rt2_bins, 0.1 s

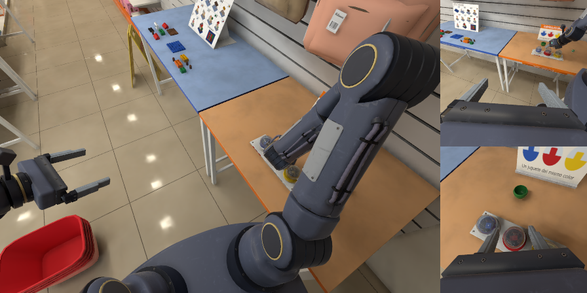R 360 -403 83, 43 -52 -74, -77 -64 0, 63. L 382 198 282, 43 -75 -50, -89 -46 -6, 110. Base. Camera 39 -25 717, 54 -20 -82, -34 -94 0

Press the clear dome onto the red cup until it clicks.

0 128 128 128 128 128 128 108 128 128 128 128 128 128 0 128 128 128
